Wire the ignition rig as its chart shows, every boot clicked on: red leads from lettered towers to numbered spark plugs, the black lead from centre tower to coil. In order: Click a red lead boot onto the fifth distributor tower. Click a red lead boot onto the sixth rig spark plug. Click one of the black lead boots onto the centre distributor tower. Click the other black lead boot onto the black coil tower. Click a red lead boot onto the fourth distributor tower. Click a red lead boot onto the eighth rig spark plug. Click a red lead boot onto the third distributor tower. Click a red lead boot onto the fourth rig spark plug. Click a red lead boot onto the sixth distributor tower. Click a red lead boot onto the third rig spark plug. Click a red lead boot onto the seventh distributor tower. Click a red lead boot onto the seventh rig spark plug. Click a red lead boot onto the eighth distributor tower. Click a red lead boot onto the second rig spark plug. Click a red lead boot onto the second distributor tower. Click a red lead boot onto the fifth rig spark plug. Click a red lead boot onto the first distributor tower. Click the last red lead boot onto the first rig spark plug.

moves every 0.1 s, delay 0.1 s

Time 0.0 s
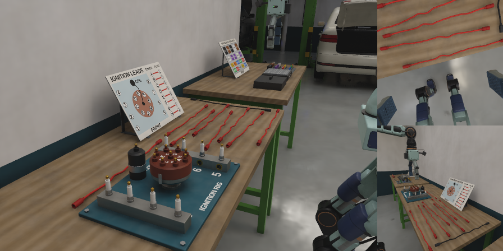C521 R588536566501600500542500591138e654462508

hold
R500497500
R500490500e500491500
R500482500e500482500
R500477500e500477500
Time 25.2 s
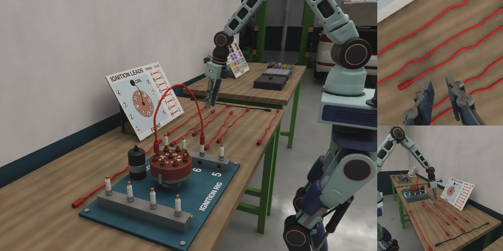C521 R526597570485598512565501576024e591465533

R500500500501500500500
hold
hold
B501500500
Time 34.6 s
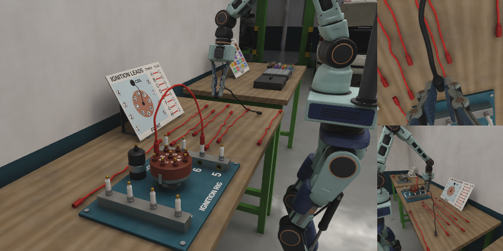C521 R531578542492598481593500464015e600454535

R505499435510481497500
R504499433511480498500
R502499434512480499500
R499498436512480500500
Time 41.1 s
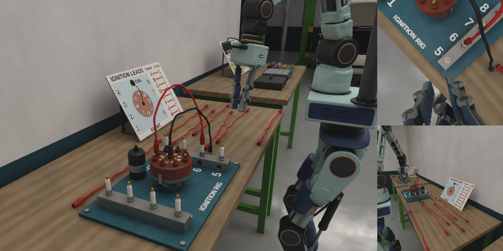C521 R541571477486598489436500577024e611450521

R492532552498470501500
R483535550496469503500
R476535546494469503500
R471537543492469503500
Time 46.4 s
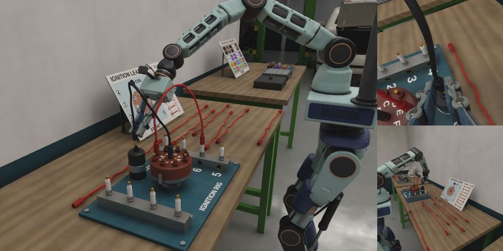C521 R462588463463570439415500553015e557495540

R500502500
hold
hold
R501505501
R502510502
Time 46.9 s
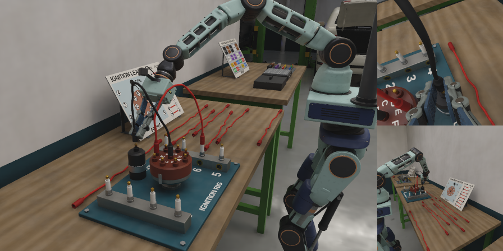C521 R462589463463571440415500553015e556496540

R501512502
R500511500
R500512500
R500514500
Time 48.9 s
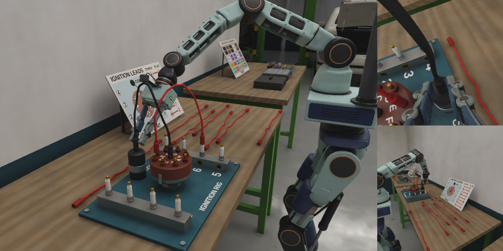C521 R462594464463571440415500553024e555498541

hold
R501498502
R503495505
R506489510
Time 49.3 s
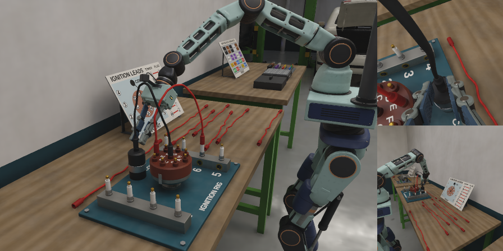C521 R463593464463571440415500552024e555498541

R510484515501501500500
R517479524504503498500
R526477532508505495500
R535484537514509490500
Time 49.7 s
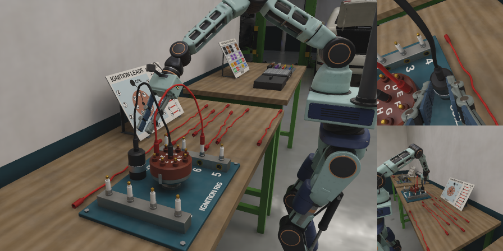C521 R469586473462574444417500555024e561489544

R540493539519514485500
R542499539521517481500
R541502538520519480500
R539507537518523479500
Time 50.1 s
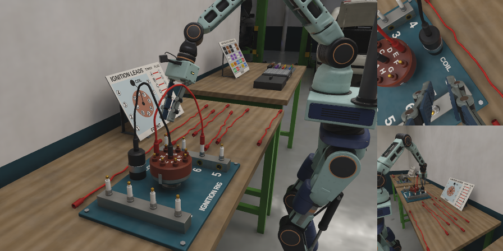C521 R486583489472592472430501572024e575470529

R536510532515527479500
R533514530511531482500
R532517530507534487500
R532517534504534491500
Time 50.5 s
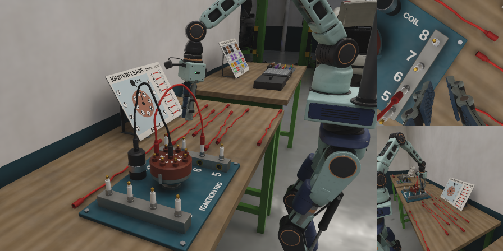C521 R501588503493600496466501594024e579468515

R533515538502534494500
R535513541500534496500
R537510541500533496500
R539508540499532495500
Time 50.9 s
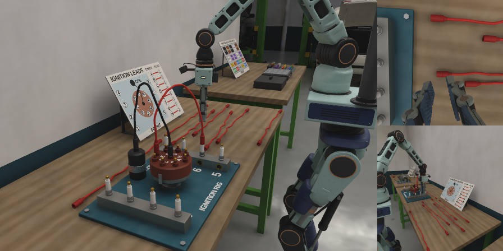C521 R516594519500600500516500599024e582466516

R541507540498532494500
R541505537497531493500e506494513
R538503531496528492500e504495512
R530501522496521494500e503497512
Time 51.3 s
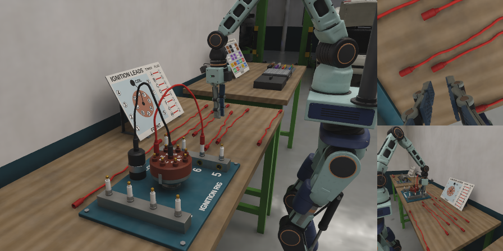C521 R534597535507600494560500580024e586462521

R518500514497513496500
R509500506
R503501501500502499500
hold
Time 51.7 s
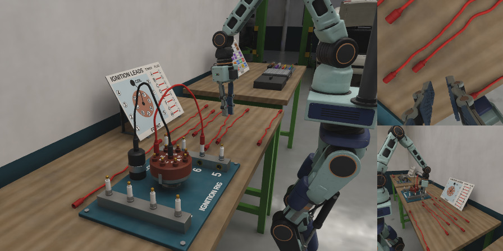C521 R541597541510599489573500569024e587461525

hold
hold
B499503500
B497509500
B495516500
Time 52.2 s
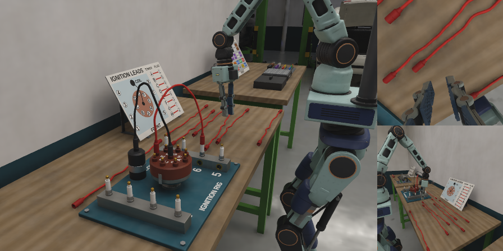C521 R541597540510599489573500568024e587461525

B494522500
B493527500
B491531500
B490533501
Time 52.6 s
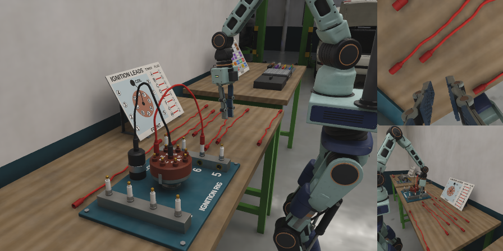C521 R540597531510599489573500568024e585461516

B490535501
B491534500
B491533500
B491530500
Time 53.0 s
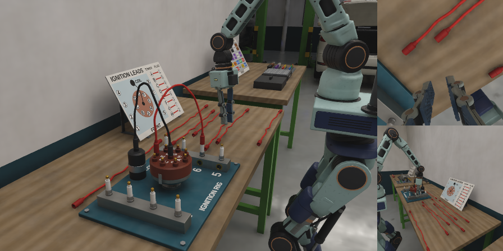C521 R537597516510599489573500569024e583461501

B492526500
B494521500
B496515500
B498509500
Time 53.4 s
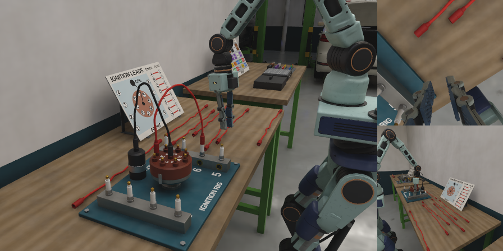C521 R536597505510599489573500569024e581461489

hold
hold
hold
hold
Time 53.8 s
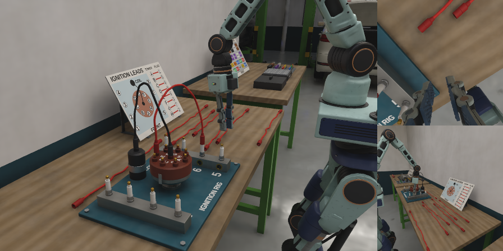C521 R535597501511599489573500569024e580461486

hold
R502500503499501499500
R505500506499503499500
R510500512498507498500
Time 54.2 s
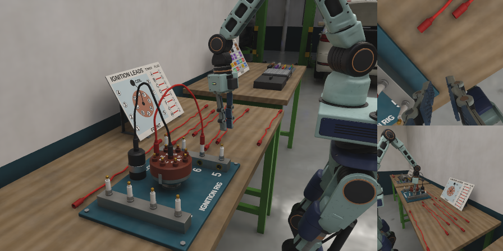C521 R535597502511599488573500568024e580461487

R516499518496510497500
R525500528493515495500
R532501536491520494500
R537502540488524494500
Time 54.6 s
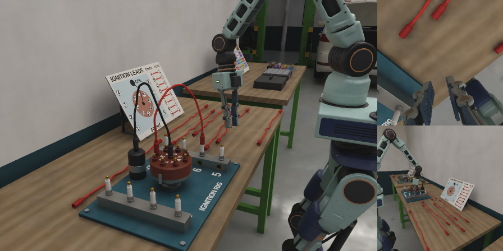C521 R542597510513597481583500556024e580461493

R539503542487526494500
R539505543486527495500
R539506542486527497500
R540508542485528498500
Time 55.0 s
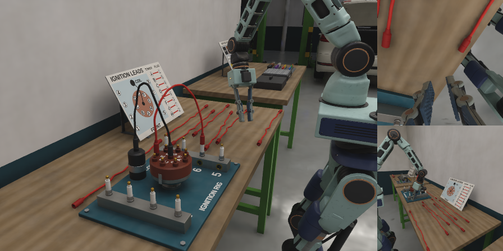C521 R559598527509590458598500522024e579464511

R538510538485527500500e502526557
R536515533486527501500
R529519525488524502500
R519523511491519503500
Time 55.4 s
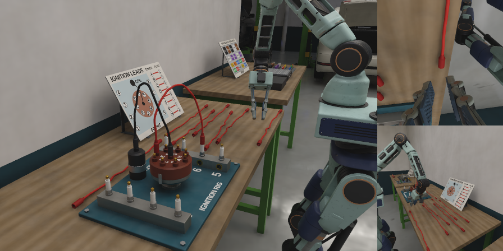C521 R575602543487578439598500479024e581475536

R511526500493514502500
R503521494497507501500
R499514493499503500500
R498506495
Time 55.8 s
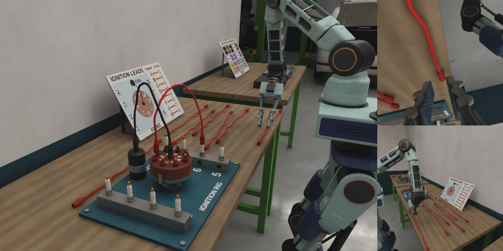C521 R581612545471570435591500459024e584486551

R499502498
hold
hold
R497501493
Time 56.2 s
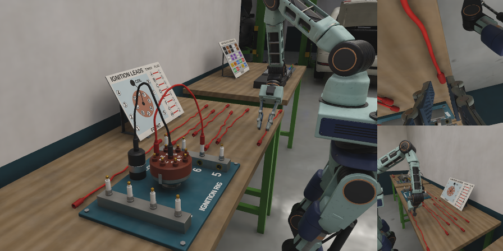C521 R580614543471570435591500458024e584487551

R493504484
R490508477
R489512474
R491516477
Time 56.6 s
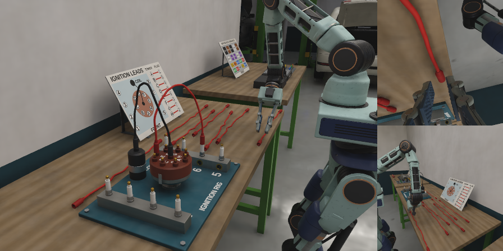C521 R578616538471570435591500458024e582487550

R494518485e491513503
R496514492e493512503
R498510496e496508503
Re499504502
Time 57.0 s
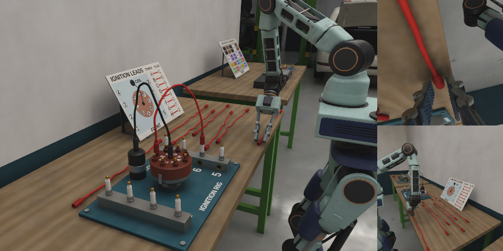C521 R575623530471570435591500458024e579491550

R500501500
hold
R500501500500501500476
hold
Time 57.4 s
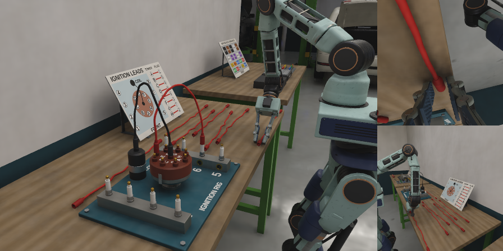C521 R574624530471570435591500458024e578492550

hold
hold
hold
hold
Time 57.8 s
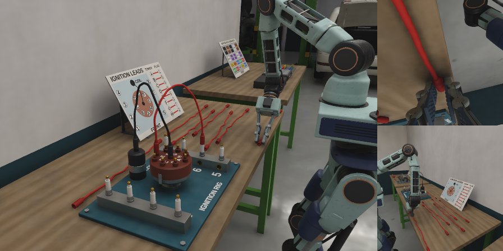C521 R575624530470570435591499458015e579492551

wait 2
R499495500
R499489500
R498477499501499500500
R495465498501497500500
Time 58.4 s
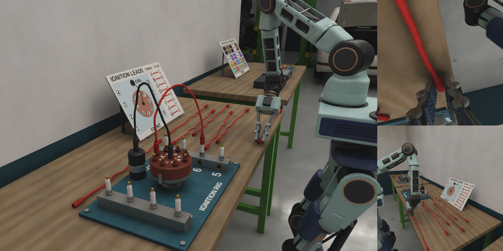C521 R574622530470570436591500458015e579490549

R487452494503494499500
R479445490506490497500
R471444486509485496500
R466447482511482497500
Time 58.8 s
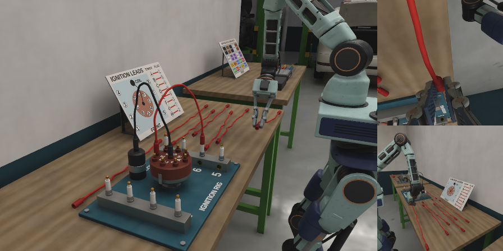C521 R569602528477575438594500465015e583471532

R460453479513478498500
R458460477514475498500
R457469471516474500500
R459477462518474502500
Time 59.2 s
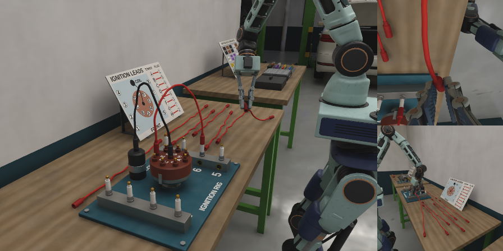C521 R553582520498587450600500497015e590457507

R468485451519477504500
R475491443519481506500
R482496439519485507500
R484499436519488508500
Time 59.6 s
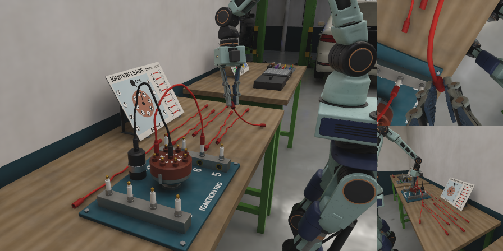C521 R538575500508597478595500531015e598452492

R481502438519491509500e508501467
R475503439519492510500
R466503444519492511500
R458503450519492512500
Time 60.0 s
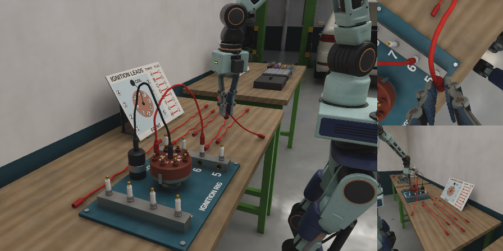C521 R529575474496600508589499546015e601452477

R450504455519492513500
R446505461518492513500
R442505467518492513500
R441506470517492514500
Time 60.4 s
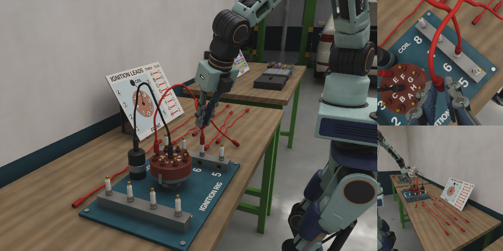C521 R508577454478591534583499556015e592463456

R443510474515492514500
R449514479513493512500
R463519486509495509500
R477524492505496506500
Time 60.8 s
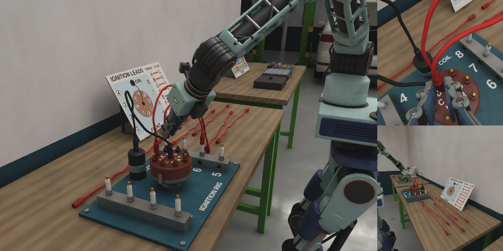C521 R485580443459576551577499564015e583482436

R491521498
R498515502
R500509504
hold
